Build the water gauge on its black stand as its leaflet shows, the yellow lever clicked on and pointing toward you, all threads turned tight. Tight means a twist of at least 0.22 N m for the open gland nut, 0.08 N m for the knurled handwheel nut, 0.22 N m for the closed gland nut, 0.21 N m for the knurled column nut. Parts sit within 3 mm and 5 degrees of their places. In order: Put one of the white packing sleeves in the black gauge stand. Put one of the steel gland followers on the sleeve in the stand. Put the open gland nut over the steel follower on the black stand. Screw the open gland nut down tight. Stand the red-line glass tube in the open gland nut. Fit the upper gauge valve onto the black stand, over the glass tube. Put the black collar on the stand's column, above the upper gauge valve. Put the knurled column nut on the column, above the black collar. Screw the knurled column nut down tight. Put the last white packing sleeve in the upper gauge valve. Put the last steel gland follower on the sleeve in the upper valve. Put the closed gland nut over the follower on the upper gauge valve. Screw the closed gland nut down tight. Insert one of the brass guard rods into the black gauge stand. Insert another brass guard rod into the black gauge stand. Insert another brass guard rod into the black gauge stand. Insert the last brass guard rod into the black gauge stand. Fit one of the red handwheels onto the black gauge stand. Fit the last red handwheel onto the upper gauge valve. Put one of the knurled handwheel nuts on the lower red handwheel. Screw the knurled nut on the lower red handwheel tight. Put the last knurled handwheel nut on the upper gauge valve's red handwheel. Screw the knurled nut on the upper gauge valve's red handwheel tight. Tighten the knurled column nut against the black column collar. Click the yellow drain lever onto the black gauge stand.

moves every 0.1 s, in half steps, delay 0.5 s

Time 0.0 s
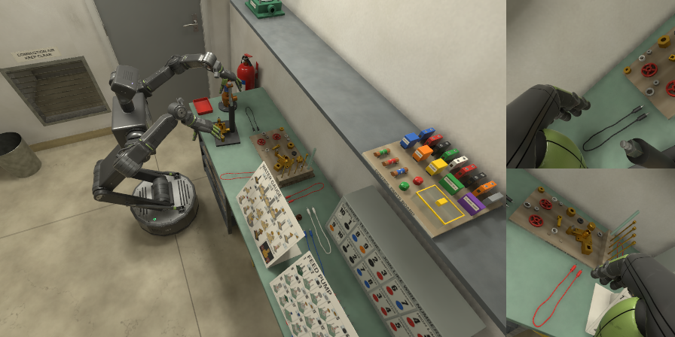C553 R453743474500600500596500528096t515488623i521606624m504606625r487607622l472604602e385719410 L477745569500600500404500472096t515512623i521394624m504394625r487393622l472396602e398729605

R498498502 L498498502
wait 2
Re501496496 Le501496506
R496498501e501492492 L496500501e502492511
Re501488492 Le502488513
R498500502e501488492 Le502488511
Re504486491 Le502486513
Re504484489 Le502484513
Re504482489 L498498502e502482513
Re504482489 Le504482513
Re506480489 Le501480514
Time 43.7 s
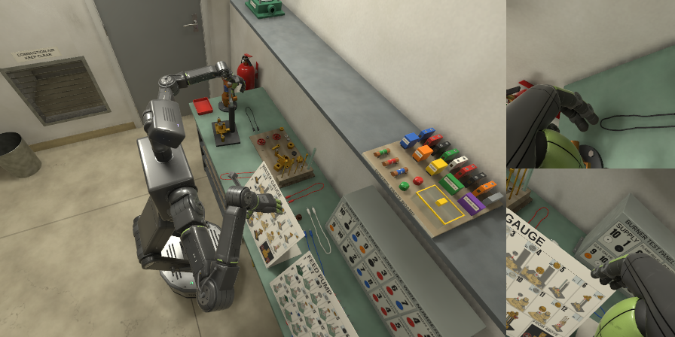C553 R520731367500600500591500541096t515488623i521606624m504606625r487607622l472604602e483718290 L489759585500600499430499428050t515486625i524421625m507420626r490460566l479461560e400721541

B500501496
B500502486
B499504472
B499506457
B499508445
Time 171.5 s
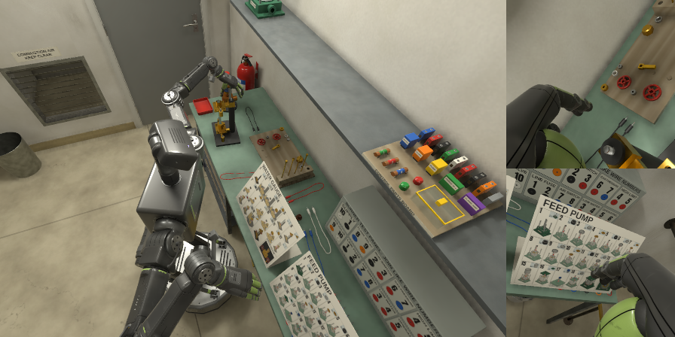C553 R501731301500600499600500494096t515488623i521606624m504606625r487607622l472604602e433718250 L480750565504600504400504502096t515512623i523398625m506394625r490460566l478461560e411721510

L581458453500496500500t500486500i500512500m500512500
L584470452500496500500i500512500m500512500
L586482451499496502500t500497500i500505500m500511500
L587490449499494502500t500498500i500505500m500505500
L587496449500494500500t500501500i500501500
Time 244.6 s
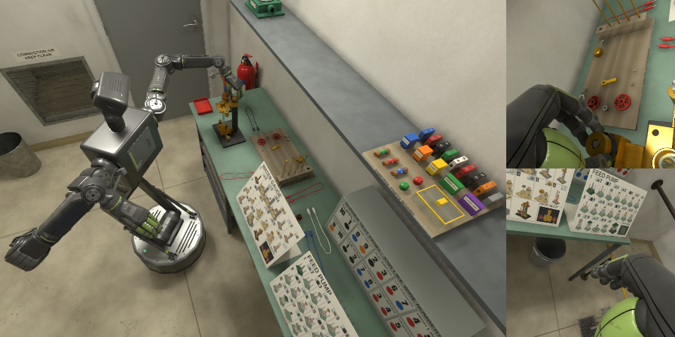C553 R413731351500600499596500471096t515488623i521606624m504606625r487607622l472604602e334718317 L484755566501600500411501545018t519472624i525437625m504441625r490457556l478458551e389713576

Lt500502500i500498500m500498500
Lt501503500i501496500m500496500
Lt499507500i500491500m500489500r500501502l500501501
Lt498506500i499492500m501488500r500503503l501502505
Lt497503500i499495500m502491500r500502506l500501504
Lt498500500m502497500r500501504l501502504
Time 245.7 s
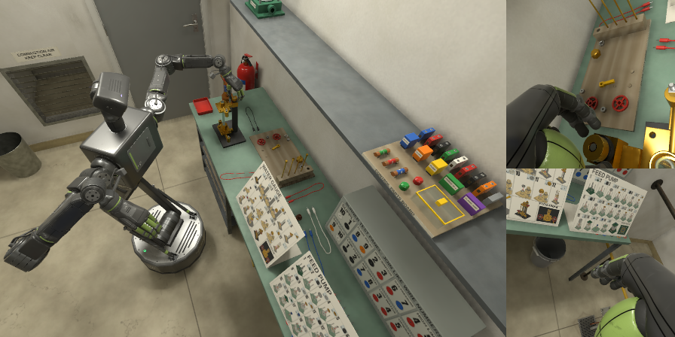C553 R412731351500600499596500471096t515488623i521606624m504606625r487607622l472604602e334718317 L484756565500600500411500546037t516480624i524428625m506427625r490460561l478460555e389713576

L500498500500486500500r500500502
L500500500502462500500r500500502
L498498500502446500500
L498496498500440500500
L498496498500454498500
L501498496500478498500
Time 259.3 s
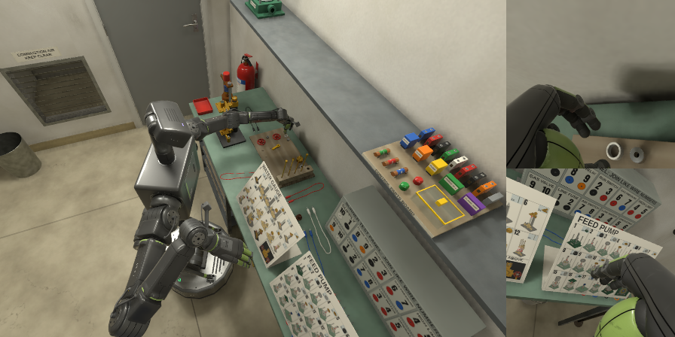C553 R493731325500600500600500495096t515488623i521606624m504606625r487607622l472604602e425718273 L570810556500600500446500416033t515477624i524429625m506429625r490460566l479461559e480756519

hold
L496496500
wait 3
L499510502
L499524502
L500536500
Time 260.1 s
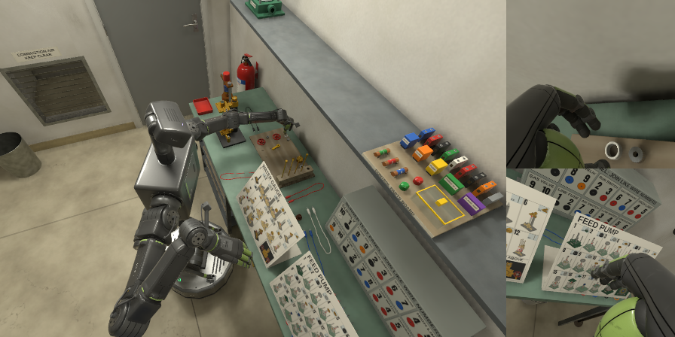C553 R493731325500600500600500495096t515488623i521606624m504606625r487607622l472604602e425718273 L569810556500600500446500416033t515477624i524429625m506429625r490460566l479461559e480756519

L500542500502500501500
L500536500
L498524499500500500500
L498510499
L498502499
hold
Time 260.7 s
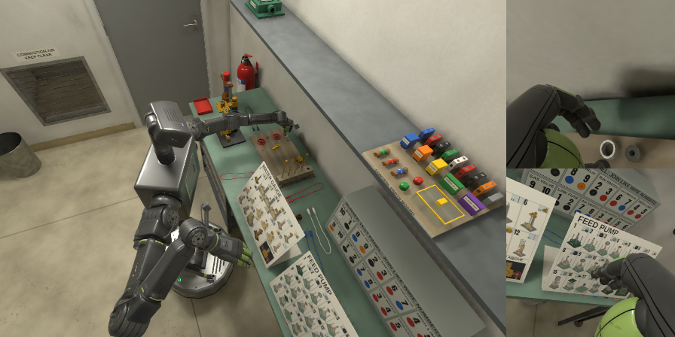C553 R493731325500600500600500495096t515488623i521606624m504606625r487607622l472604602e425718273 L570816556500600500446500416033t515477624i524429625m506429625r490460566l479461559e482758516

hold
L497498501
Lt501495500i500504500m500505500
L497496501
Lt500494500i500504500m500505500
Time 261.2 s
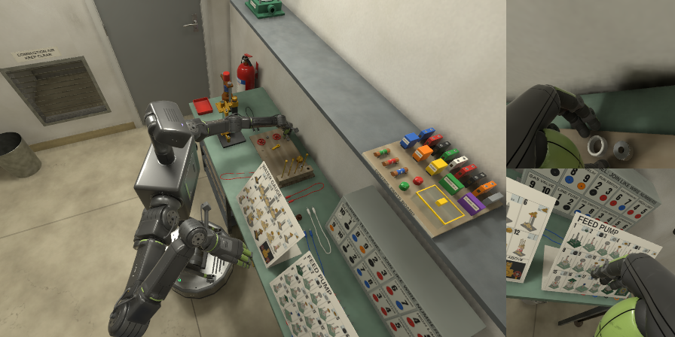C553 R493731325500600500600500495096t515488623i521606624m504606625r487607622l472604602e425718273 L570821556500600500446500416033t515477624i524429625m506429625r490460566l479461559e484759514

Lt500495500i500504500m500505500
Lt500496500i500504500m500505500
Lt500496500i500504500m500505500
Lt500496500i500504500m500505500
Lt500501500i500505500m500500499
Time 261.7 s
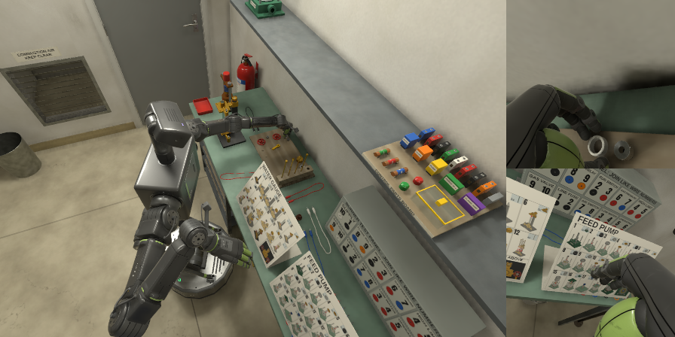C553 R493731325500600500600500495096t515488623i521606624m504606625r487607622l472604602e425718273 L570821556500600500446500416024t515472624i524433625m506434625r490460566l479461559e483759514

L498498499t500497499i500501500m500502499
Lt501492497i499502499m500503498r500500498l500500499
Lt501487496m500505498r500500497l501500497
Lt501491498
L498496499i499504499r500500497
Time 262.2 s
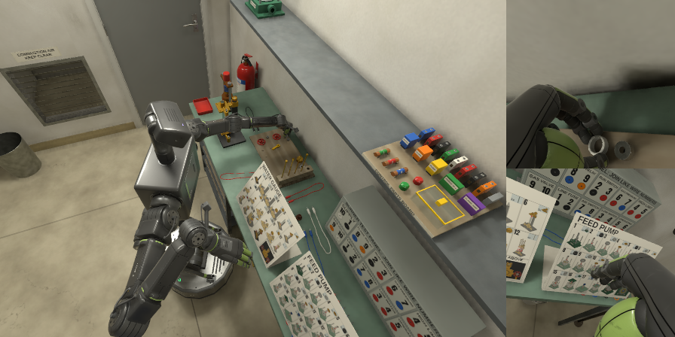C553 R493731325500600500600500495096t515488623i521606624m504606625r487607622l472604602e425718273 L570821556500600500446500416017t515470625i524437626m506439626r490460566l479461559e483759515

L498492499r500500497l501500497
L498484499t500492498
L498476499t500491498r500500497
L498468499r500500497l500500498
L498460499
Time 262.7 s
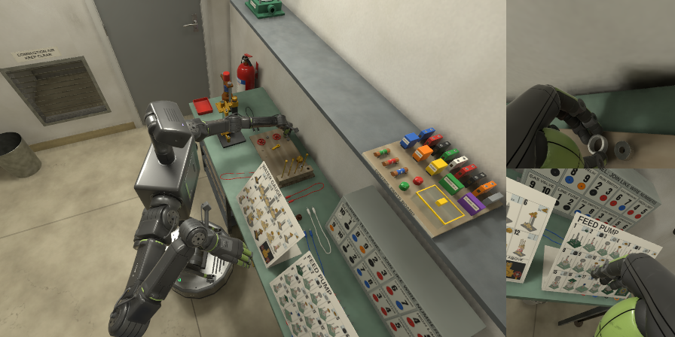C553 R493731325500600500600500495096t515488623i521606624m504606625r487607622l472604602e425718273 L570821556500600500446500416016t515469624i524437625m506439625r490460563l479461557e483759515

L498458499r500499497l500499498
L498472499m500505498
Lt501490497l500499499
L498496499r499499499l500499499
Li499505498
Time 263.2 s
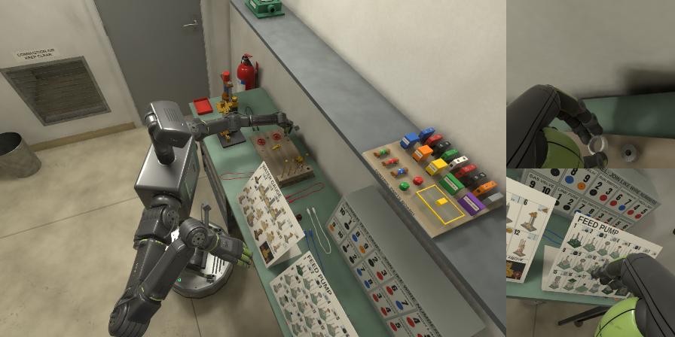C553 R493731325500600500600500495096t515488623i521606624m504606625r487607622l472604602e425718273 L570814556500600500446500416016t515469625i524437625m506439625r491460559l479461553e482757517

L498494499t500490497m500506498r499499499l500499499
L496474498r500498499
L497446501t500489497e494478517
L498418499
L498400499
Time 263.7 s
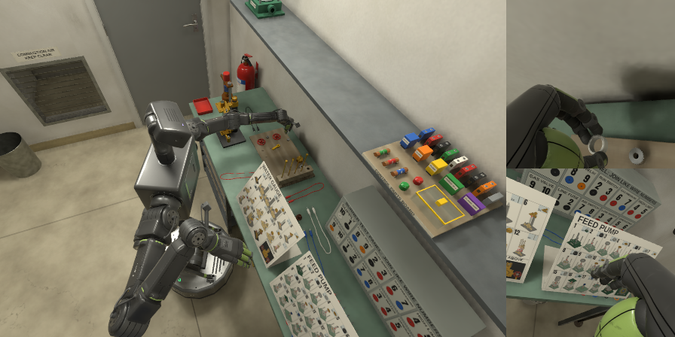C553 R493731325500600500600500495096t515488623i521606624m504606625r487607622l472604602e425718273 L570811556500600500446500416015t515468624i523437625m506439625r490459557l479459551e481756518

L498392499
L498392499
L499394497
L498392499
L498392499
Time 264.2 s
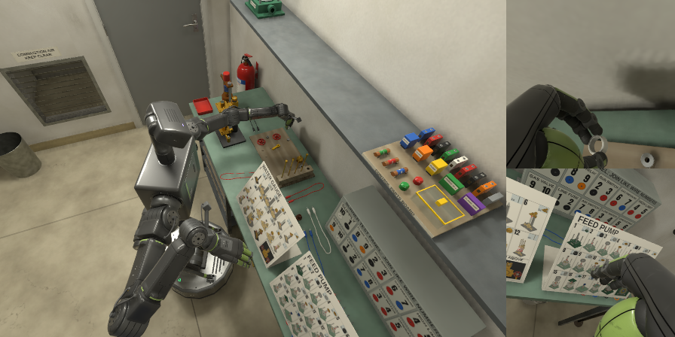C553 R493731325500600500600500495096t515488623i521606624m504606625r487607622l472604602e425718273 L570795556500600500446500416015t515468624i523437625m506439625r490457556l478459551e480750522

L494392499498502499500
L481398497500508500500
L467404499500516500500e484462519
L448426501499526502500
L431450503497534501500
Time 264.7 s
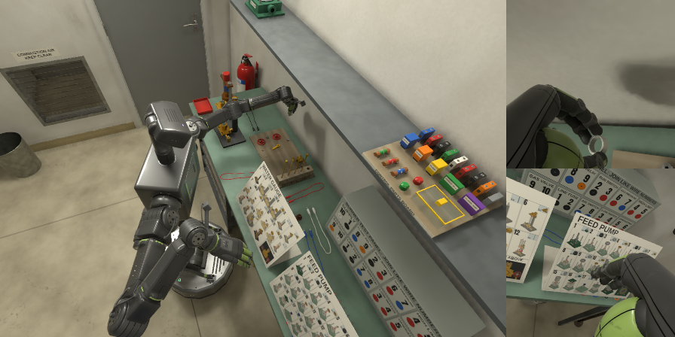C553 R493731325500600499600500495096t515488623i521606624m504606625r487607622l472604602e425717273 L570765556500600500446500416015t515468624i523437625m506439625r490457556l478459551e484740522

L425476502498538499500
L425488502498538499500
L428496500500538500500
L428498500500540500500
L427498499497538501500
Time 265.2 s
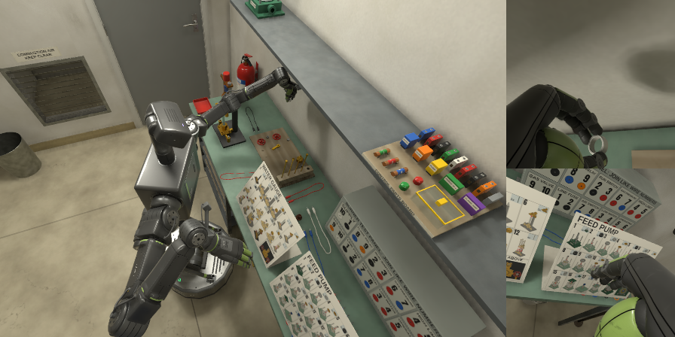C553 R493731325500600500600500495096t515488623i521606624m504606625r487607622l472604602e425718273 L559743556500600500431500428015t515468624i523437625m506439625r490457556l478459551e476732529

L426496501497538501500
L424496500498540499500
L427496499498538499500e396420497
L426496501498536499500e413446490
L428498500496538498500
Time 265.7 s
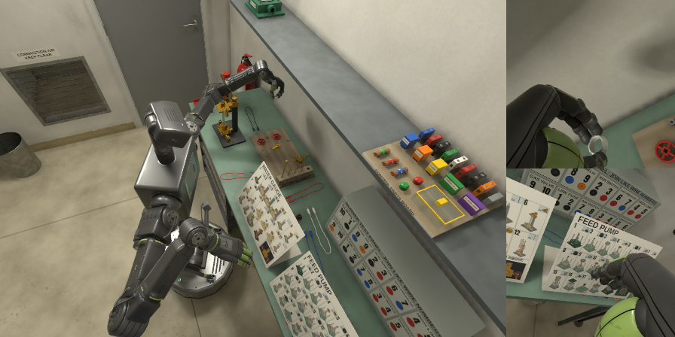C553 R493731325500600500600500495096t515488623i521606624m504606625r487607622l472604602e425718273 L540742557500600501410500457015t515468624i523437625m506439625r490457556l478459551e450728539

L428498501498538499500
L428500500498538499500
L427502499499538502500
L428502500499538502500t502489497i500504499m499507497
L428502500500538500500
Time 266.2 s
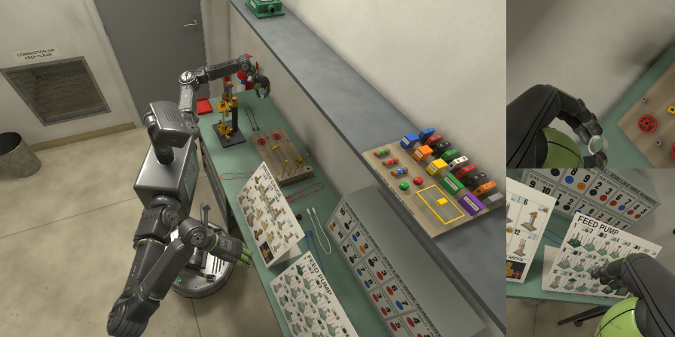C553 R493731325500600500600500495096t515488623i521606624m504606625r487607622l472604602e425718273 L519742557500600500400500492015t515468624i523437625m506439625r490457556l478459551e424711539

L428504500500538500500
L428506500499538502500
L428508500499538502500
L428510500499538502500
L431512499499538502500
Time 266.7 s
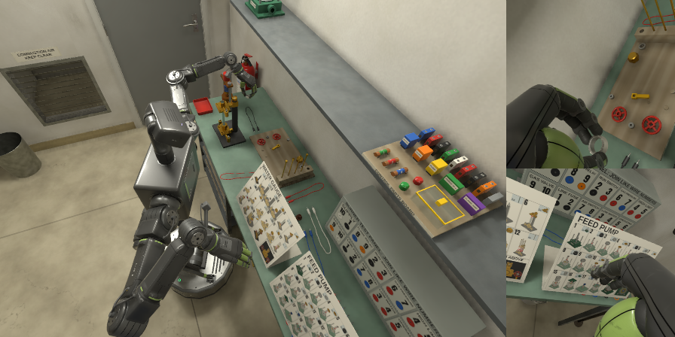C553 R493731325500600500600500495096t515488623i521606624m504606625r487607622l472604602e425718273 L499743557501600500404501528015t516469624i524437625m506439625r490457556l478459551e411711536

L431512499500540500500
L433512500500538500500t500489497m500506498
L446508500499528502500
L465504498499520502500
L483502498
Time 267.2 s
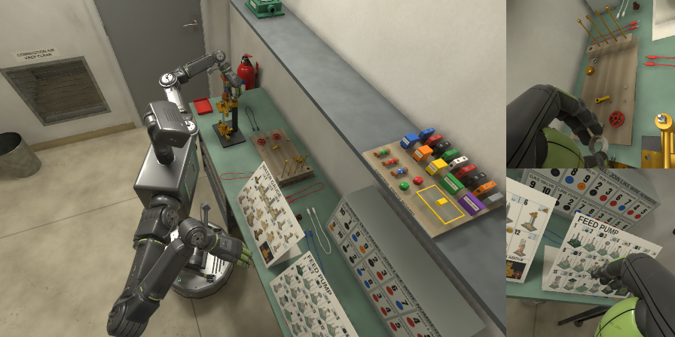C553 R493731325500600500600500495096t515488623i521606624m504606625r487607622l472604602e425718273 L479746558500600500420500560015t516469624i524437625m506440625r490457556l478459551e403713534

hold
hold
hold
hold
hold
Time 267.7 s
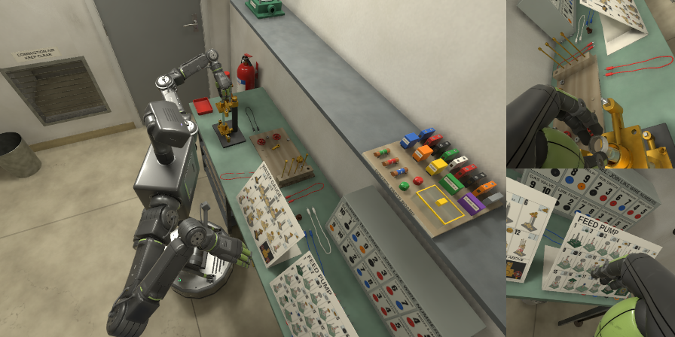C553 R493731325500600500600500495096t515488623i521606624m504606625r487607622l472604602e425718273 L467748558501600500436501577015t516469624i524437625m506439625r490457556l478459551e399715532

L504498497
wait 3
L502504501
L500512504t499489497m500506497
L502514505
L503512504
L502506501
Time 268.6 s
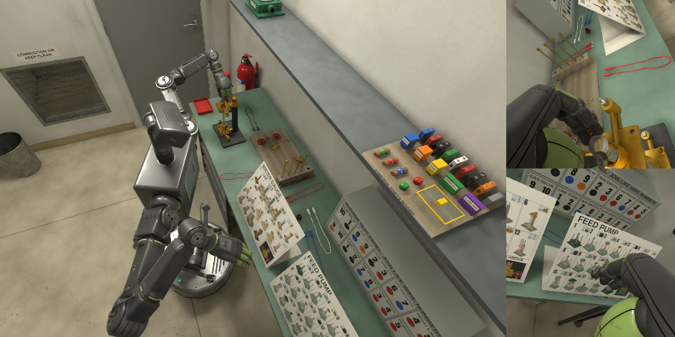C553 R493731325500600499600500495096t515488623i521606624m504606625r487607622l472604602e425718273 L467748558500600500436500577015t516469624i524437625m506439625r490457556l478459551e400715532

hold
hold
L499502497
L499506497
L499508497
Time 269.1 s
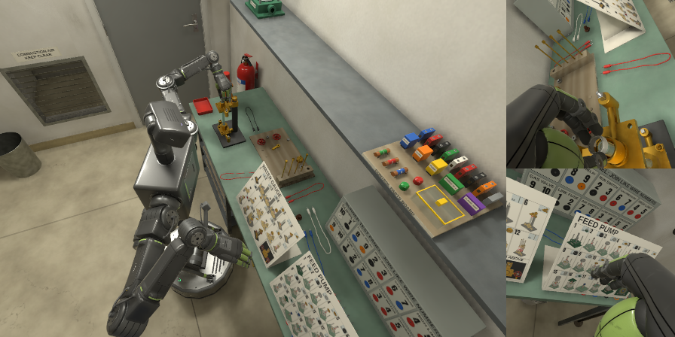C553 R493731325500600499600500495096t515488623i521606624m504606625r487607622l472604602e425718273 L467752559500600500436500577015t514468624i524437625m506439625r490457556l478459551e400716533

L501506498
hold
hold
hold
hold
L501502498
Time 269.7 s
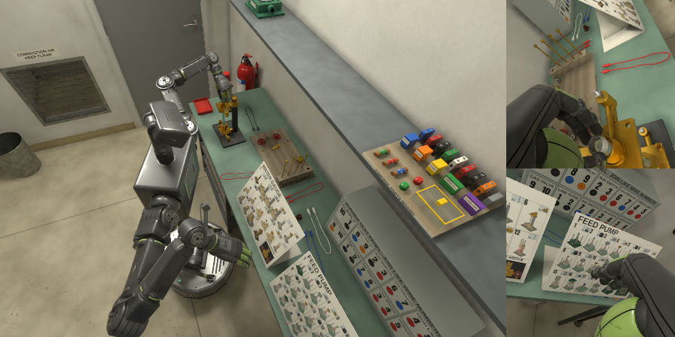C553 R493731325500600500600500495096t515488623i521606624m504606625r487607622l472604602e425718273 L467753559500600500436500577015t514468624i524437625m506439625r490457556l478459551e399716532

L501506498
L501506498
L501504498
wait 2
Lt501489496
L500498500t501491498i499503500m500504499
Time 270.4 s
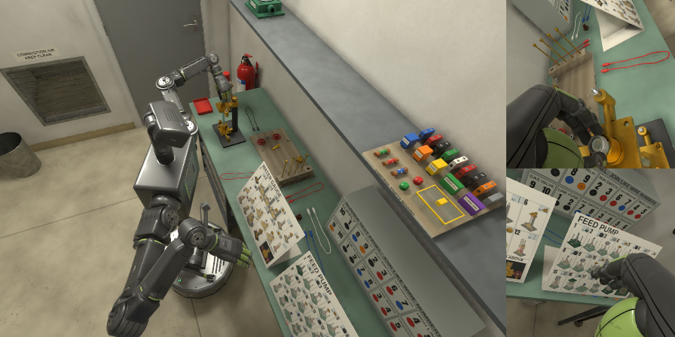C553 R493731325500600500600500495096t515488623i521606624m504606625r487607622l472604602e425718273 L467754559500600500436501577015t514469624i524437625m506439624r490457556l478459551e399717532

Lt500497500i500501500m500501500
Lt500501500i500499500m500499500
Lt500503500i500497500m500497500
Lt500505500i500495500m500495500
Lt500507499i500493500m500492500r500502504l500500503
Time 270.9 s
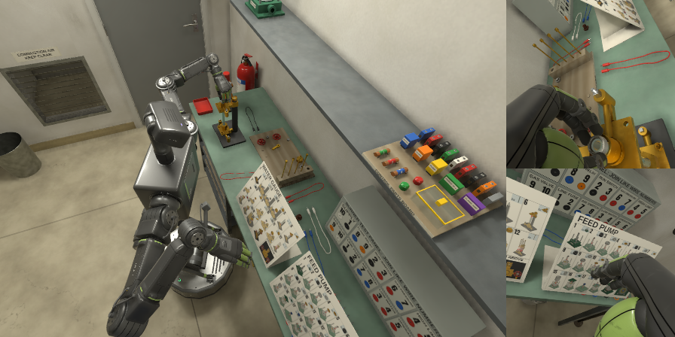C553 R493731325500600500600500495096t515488623i521606624m504606625r487607622l472604602e425718273 L467754559501600500436501577015t515469624i524437625m506439625r490457556l478459551e399717532

Lt500505500i500496500m500491501r500501503l500501503
Lm501495501r500502507l501502506
L502496496r500500504l500501504
L502488496t501499500m500501500r500500504l500500503
L501480498m500501500r500500502l500500502
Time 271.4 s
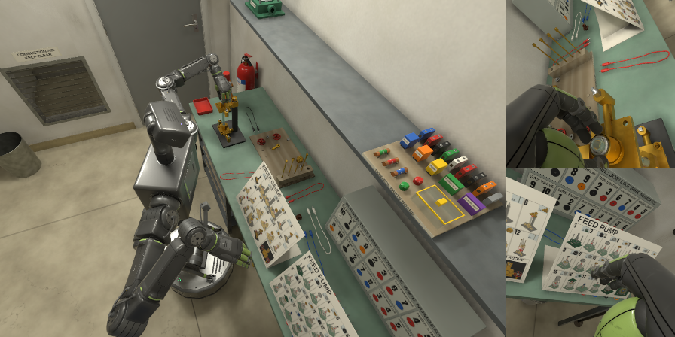C553 R493731325500600500600500495096t515488623i521606624m504606625r487607622l472604602e425718273 L467755559500600500436500577025t514474625i524433625m506434624r490457556l478459551e399717532

L503470499r500500502
L503464499l500500502
L501468498r500500502
L501478498r500501501l500500501
Lr500501501
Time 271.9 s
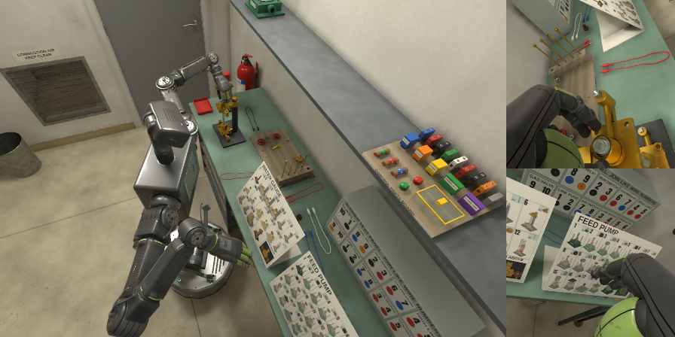C553 R493731325500600499600500495096t515488623i521606624m504606625r487607622l472604602e425718273 L467752559500600500436500577031t515476624i524431625m506430625r490459563l478460557e400716532

L503496499
hold
hold
Li500499500
Lt515494500i501489501m500495501r500500502
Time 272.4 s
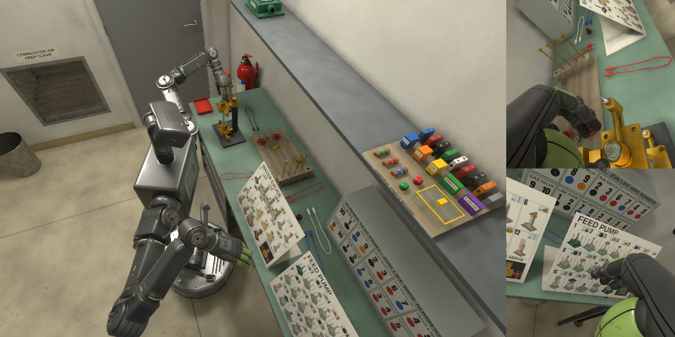C553 R493731325500600499600500495096t515488623i521606624m504606625r487607622l472604602e425718273 L467746559500600500436500577031t515476624i524431625m506430625r490459566l478460559e401715533

Lt539476493i502464497m500474504r500502515l501501507
Lt550456478i502445486m499442496r496477547l497492531
Lt538441462i502441473m498428480r493426548l486457544
Lt504439455i500462478m498447477r492395514l479424524
Lt490460468i500484488m499472479l481429500
Lt488482487i500495495m499493494r500469486l492463489
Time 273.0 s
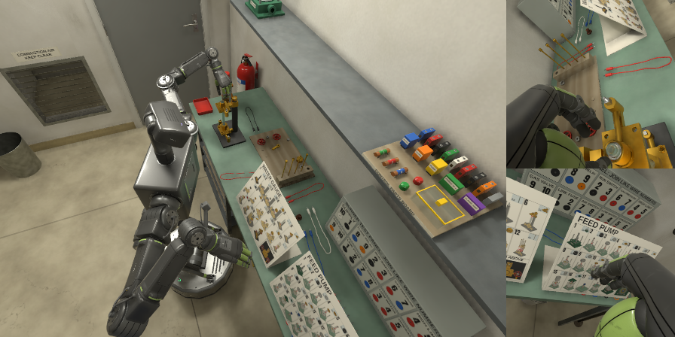C553 R493731325500600499600500495096t515488623i521606624m504606625r487607622l472604602e425718273 L467746559500600500436500577035t531470625i525418626m506423627r490461569l478461560e401715533

Lt498500501i497509508m499506505r501497497l499491494
Lt497513509i491536523m499546522r502527516l500504502
Lt488527512i491570527m500590504r504568511l507535511
Lt476539508i494578515m502594466r506593478l516569493
Lt468543496i499558502m503561449r505571451l518567469
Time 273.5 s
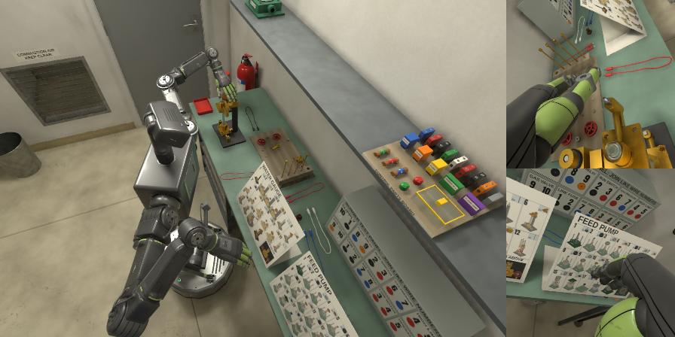C553 R493731325500600499600500495096t515488623i521606624m504606625r487607622l472604602e425718273 L467746559500600500436500577028t560399575i526361602m505349605r482359602l458386593e401715533

Lt474533493i501528496r503532454l507542459
Li500509498l505511471
Lt493505496i500504499m500500496r501501493
L504498496t497503499i500503499r500500496l502500495
L523498485500498500500t499502499
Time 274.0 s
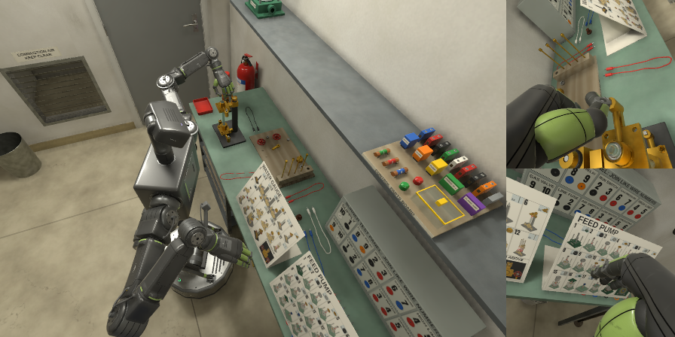C553 R493731325500600499600500495096t515488623i521606624m504606625r487607622l472604602e425718273 L467746559500600500436500577000t538435587i517441627m505454589r489455591l472451590e401715533

L547498474498496499500
L570498464498492499500
L586498454499490497500
L593498449499488497500l500499500
L593498449497488496500
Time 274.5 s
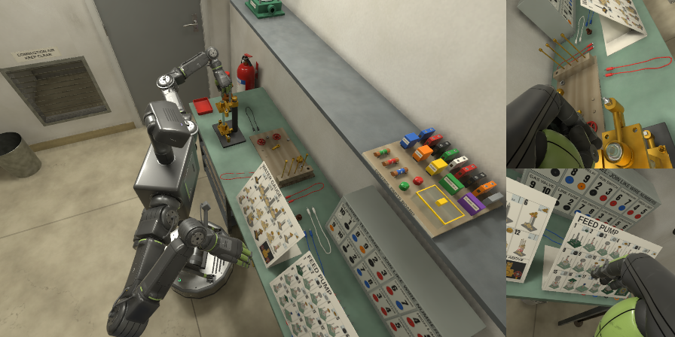C553 R493731325500600499600500495096t515488623i521606624m504606625r487607622l472604602e425718273 L469746558500600500436501577000t521455581i517452625m506456575r490460567l478462560e401715533

L593498449497488496500
L592500450497488496500
L592500450497488496500
L592498450497488496500
L593498449500490496500
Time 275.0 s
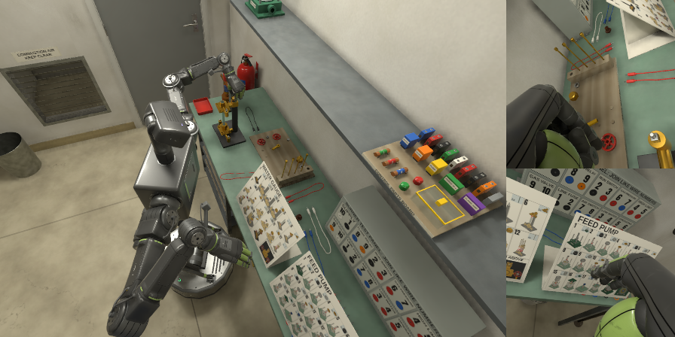C553 R493731325500600499600500495096t515488623i521606624m504606625r487607622l472604602e425717273 L491746546502600498429503570000t521456580i517452624m506456575r490460567l478461559e410716537

L591498448500490496500
L591498448497488496500
L591498449497488496500
L591498449498488495500
L591500449500488496500
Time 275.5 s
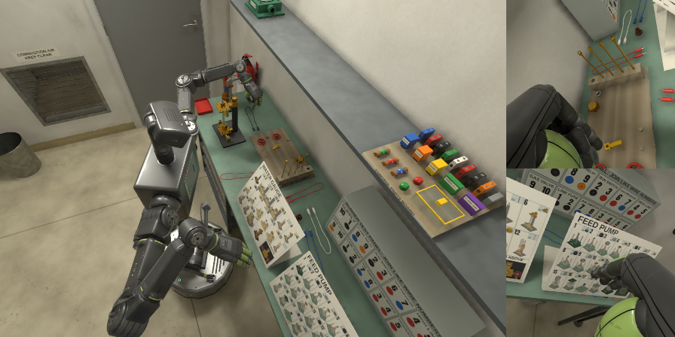C553 R493731325500600499600500495096t515488623i521606624m504606625r487607622l472604602e425717273 L517746532505600496422507562000t521456580i517452624m506456575r490460567l478461560e427719540

L591498449500488496500
L591498449498488495500
L591498449498488495500
L589498449500488496500
L588498450500488496500
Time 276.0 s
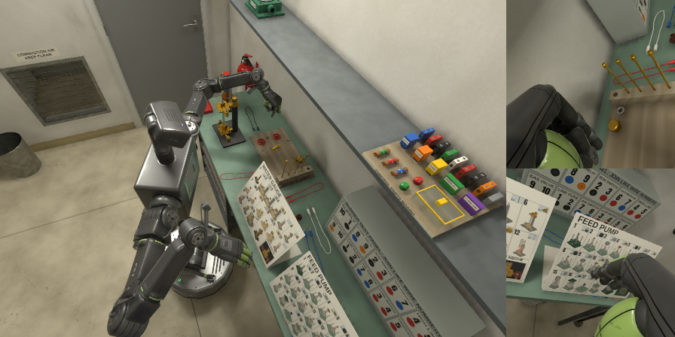C553 R493731325500600499600500495096t515488623i521606624m504606625r487607622l472604602e425717273 L542746518508599494416510553000t521456580i517452624m506456575r490460567l478461560e449726540

L588500450500488496500
L588508450500490496500e572502451
L582522454500490496500e562502453
L568548463500490496500e544512462
L549576473500492496500
